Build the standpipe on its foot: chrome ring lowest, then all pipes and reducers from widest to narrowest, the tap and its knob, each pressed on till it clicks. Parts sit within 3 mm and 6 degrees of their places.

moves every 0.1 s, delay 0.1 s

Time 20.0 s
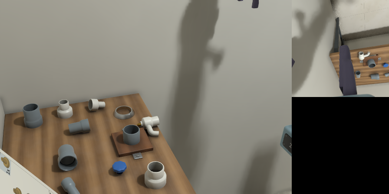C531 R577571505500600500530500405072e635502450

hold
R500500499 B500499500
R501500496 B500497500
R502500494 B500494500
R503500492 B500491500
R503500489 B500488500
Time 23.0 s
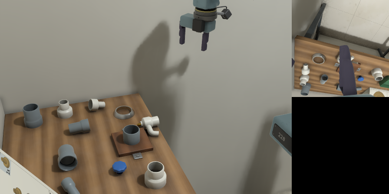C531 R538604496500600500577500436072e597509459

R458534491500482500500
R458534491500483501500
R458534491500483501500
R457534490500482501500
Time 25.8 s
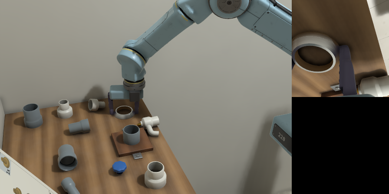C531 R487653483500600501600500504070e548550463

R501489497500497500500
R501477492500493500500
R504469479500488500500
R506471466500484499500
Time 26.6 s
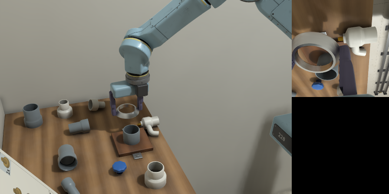C531 R491636462499600500592500538070e557538455

R505500467500487500500e503497483
R504507478500492499500
R502507491500496499500
hold
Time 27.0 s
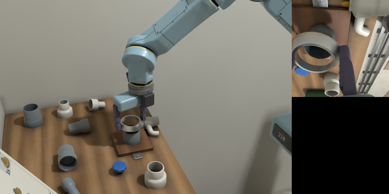C531 R493637449500600500584499554070e559536449

hold
hold
R500504500500500501500
R500508500
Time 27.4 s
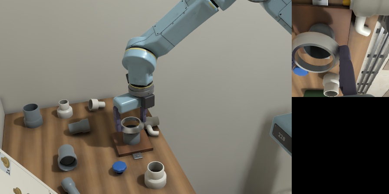C531 R493637449500600500584500554070e558536448

R500512500500500501500
R500514500
R500517500
R500519500
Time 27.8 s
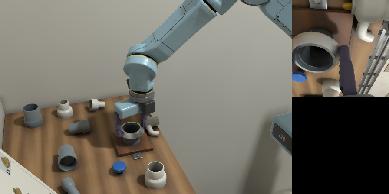C531 R493642449499600501584501554070e557538448

R500516500
R500512500
R500508500
R500505500
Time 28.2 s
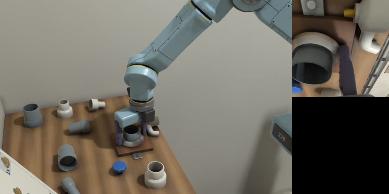C531 R494649449499600500584501554070e554541448

hold
hold
R500502500500500500510
hold
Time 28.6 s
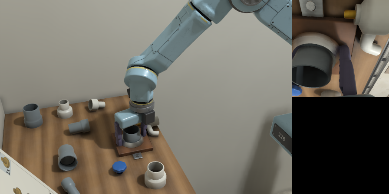C531 R494650449499600500584501554070e553542448

hold
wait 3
R493494510502498502500
R484487520504496505500
R471483525507495509500
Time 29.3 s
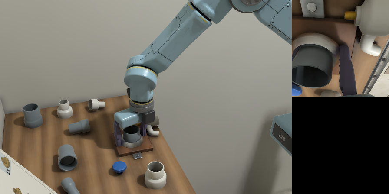C531 R493649450498600502583501555072e553542449

R462484524510493512500
R457488520511491513500
R456491516511491514500
R456493513511491514500
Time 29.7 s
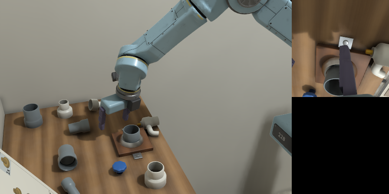C531 R477642460481597513577506564072e552543449

R456494510511491514500
R456494510511491514500e489520488
R456494510511491514500e488522489
R455494509511491514500e487525491
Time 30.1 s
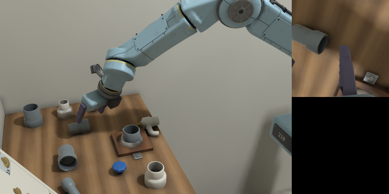C531 R458640466460588524566509574072e548551445

R455494510511491514500e487527493
R456494509511491514500
R455493509511491514486
R456494509511491514500
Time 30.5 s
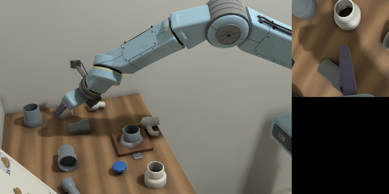C531 R439637470440574531554509584072e542562443

R456494509511491514500
R456493508511491514500
R458494508511491513500
R468495506509493511500
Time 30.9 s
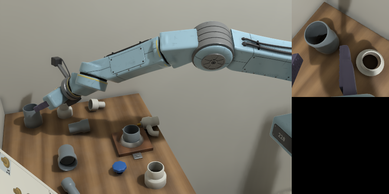C531 R420634474423554532541504591058e536580445

R479497503506495508500
R489498501
hold
hold
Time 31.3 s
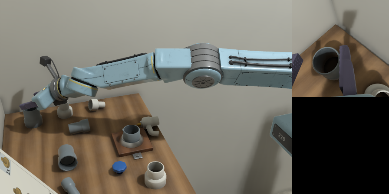C531 R410633476415542531534500594058e533594451

hold
R500512499499500500500
R500523497498500500500
R500523496
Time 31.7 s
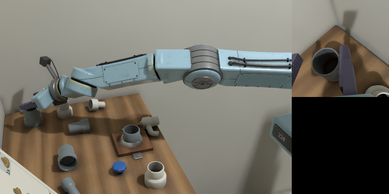C531 R410634476415542531534501594058e533595451

R499512496
R499505497
hold
hold
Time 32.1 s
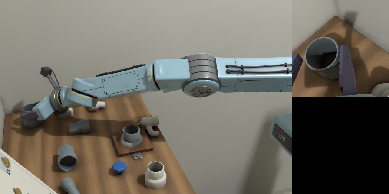C531 R409641474415543530534502594058e532601451

R501500500500500500479
hold
R500500500
hold
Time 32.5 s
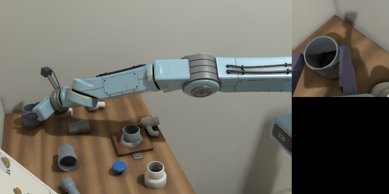C531 R410641474415543530534502594047e532600450

hold
hold
hold
hold
R503489499
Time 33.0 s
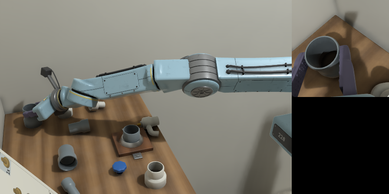C531 R410641474415543530534502594046e532600451

R507479498500501500500
R515477494
R522486493500501500500
R526487492500502500500
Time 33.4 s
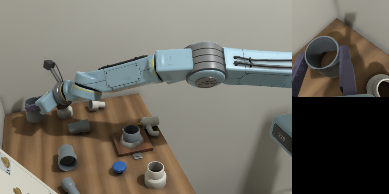C531 R414634473415543531535502594046e534590444

R530488491
R536490488500502500500
R542491486501503500500
R546492485501503500500
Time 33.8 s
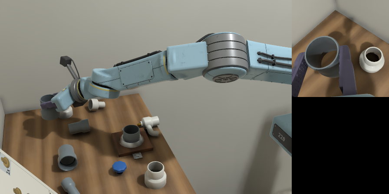C531 R429629468415542533537502593046e541576426

R548492485500503500500e527479457
R548492485500503499500
R547493485501503499500
R548493484
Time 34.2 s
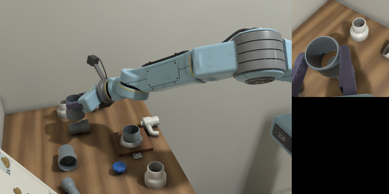C531 R449625462417542536540501592046e552567407

R548493484500502500500
R548494484500503500500
R548498484501503500500
R549502484501503500500
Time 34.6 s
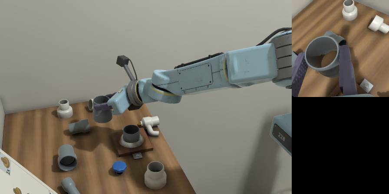C531 R471622455418542539543501590046e567561393

R543505486
R531507490
R518507494500501499500
R507505497
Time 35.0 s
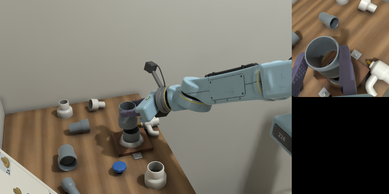C531 R487624450419542541545500589046e579561381

hold
R500500500
hold
R500501499
R501505499
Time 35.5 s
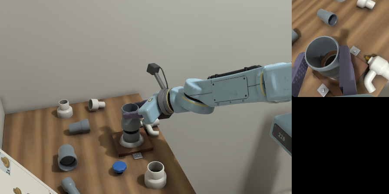C531 R488625450419543541546500589046e581562380

R501509499
R501511499
R500512500
R500513500e496511498
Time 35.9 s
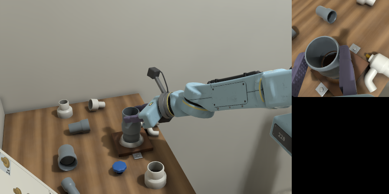C531 R488628449419543541546500589046e580565379

R499513500501500500500e496510498
R499512501501500499500e495508500
R498510501501500498500e495506501
R498510501501500497500e496506500
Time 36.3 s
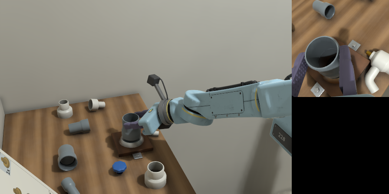C531 R488633449419542541546500589046e578569378

R497511501502500496500e496507500
Re496506501
hold
hold
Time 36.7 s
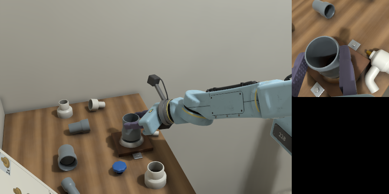C531 R488633450419542541546500589046e578569378

R499504500501500499500
R500499499501500500500
R500498499
R500498499500500501500
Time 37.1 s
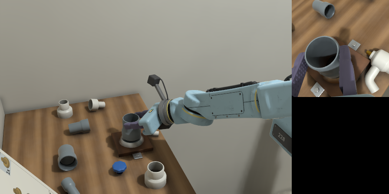C531 R489633450419542541546500589046e579569378

hold
hold
R500498499500500500512
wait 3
R500499499
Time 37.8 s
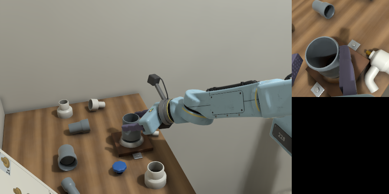C531 R489633450420543542546500589058e579569378

R501499501
R502500503
R502500504
hold
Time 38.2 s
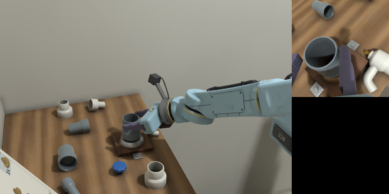C531 R489633450419542541546500589058e579569378

hold
hold
R507498495499500497500
R514496489496500493500
R516497483494500489500
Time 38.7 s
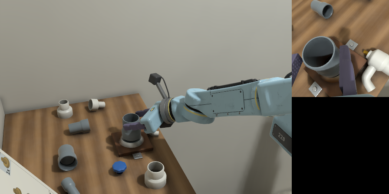C531 R490632450420544541546500589058e579567378

R515500479493500485500
R513502476492500484500
R511503476491500484500
R509504476492500484500
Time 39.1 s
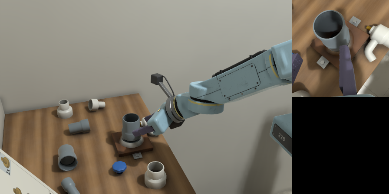C531 R497632441431563536546500589058e584547387

R508503476492500484500
R507504475491500484500
R507505476491501484506
R507505476492501484500
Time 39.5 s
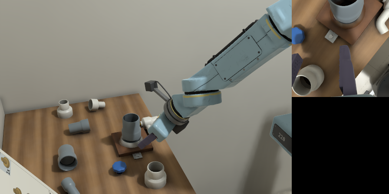C531 R501634430448581527545500589058e582533405

R507504475492500484500e486492531
R508504475491500484500
R508505476491500485500
R505504482493500488500
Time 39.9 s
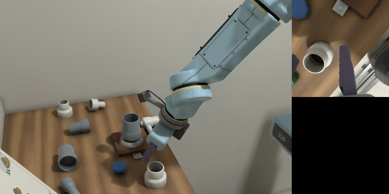C531 R504635419469594517546499589064e576529418

R503503488496500492500
R502502493
R501501498499500499500
hold
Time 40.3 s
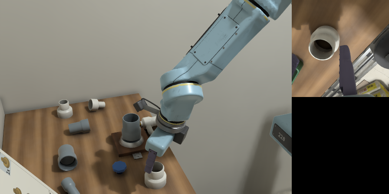C531 R506636414481598510546500589064e573529423

hold
R500511499
R500522499499500500500
R500530499499500499500
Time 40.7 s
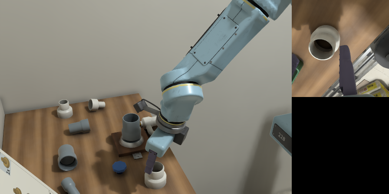C531 R506638413481598510546500589064e572530423

R500530500
R499523498499500500500
R499513498499500500479
R500505498
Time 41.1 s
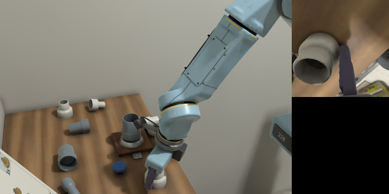C531 R506650413482598508546501589064e566537421

hold
R499500499
R499500500
hold
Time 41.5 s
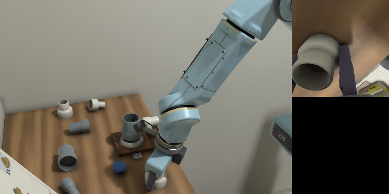C531 R506651412482598508546501589054e565538421

hold
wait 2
R500489501500502500500
R499476503500504500500
R496465510500507500500
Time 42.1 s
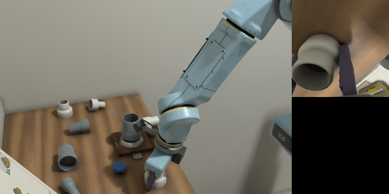C531 R506650412482598508547501588054e566537421

R492461518501511500500e514483508
R489463528501513500500e511486510
R487470534500514500500
R485476541500516500500
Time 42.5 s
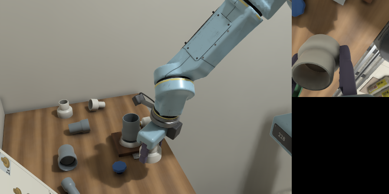C531 R503634420483598511559501581054e571530425

R484479543501516500500
R484485543501516500500
R484491542501516500500
R487499532500512500500
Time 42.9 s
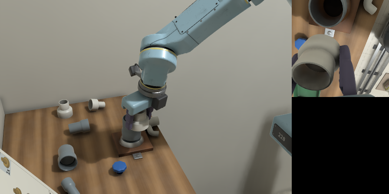C531 R496625438487598515576500564054e570528432

R492505519500507500500
R496505509
hold
hold
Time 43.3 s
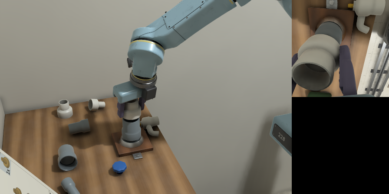C531 R492626448489598517584500554054e566531436

hold
R500503499
R500507499499500501500
R500511499
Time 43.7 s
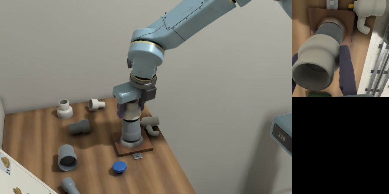C531 R492627448489598517584500554054e566531436

R501512500
R501513500e495506495
R500513500
R499512500501500499500
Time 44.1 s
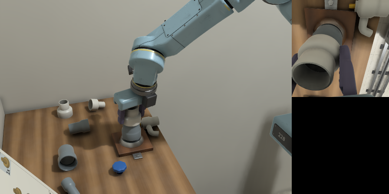C531 R492632448488598517584501554054e564533435

R500512501501500498500
R500511501
R500512501
R500512501
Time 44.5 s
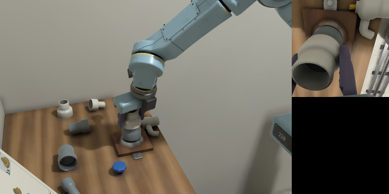C531 R492634448488598517584501554054e562534434

hold
R500512501501500497500
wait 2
R500505500501500499500
R500499499500500500500
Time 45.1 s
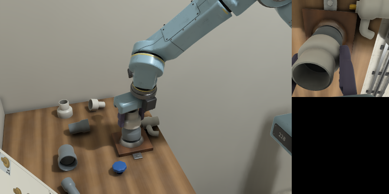C531 R492634448488598517584501554054e562534434

R500498499
hold
hold
R500498499500500500511
hold
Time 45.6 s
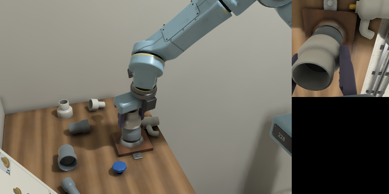C531 R492634448488598517584501554054e563534434

R500498499
hold
hold
hold
R508500490
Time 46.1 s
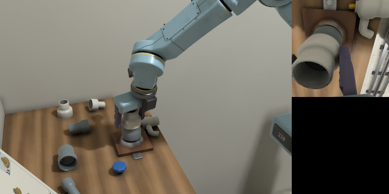C531 R492633448488598517584501554065e563534434

R515501479499501500500
R507503466496503500500
R490506459494505500500
R470507466492507499500
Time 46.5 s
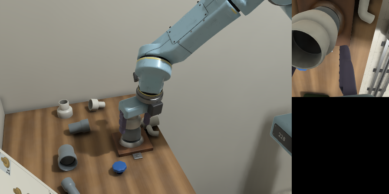C531 R495634439488598514585503553065e565533431

R455505476490508499500
R448504486490508499500e468537506
R449504487491507500494
R453503488491507500500
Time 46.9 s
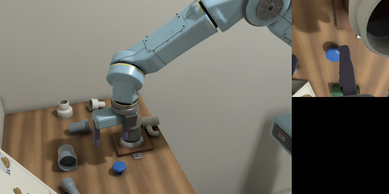C531 R478636427491600503590507542065e554545430

R459503492492507500500
R462503492493506500500
R469502493494504500500
R477502496496503500500
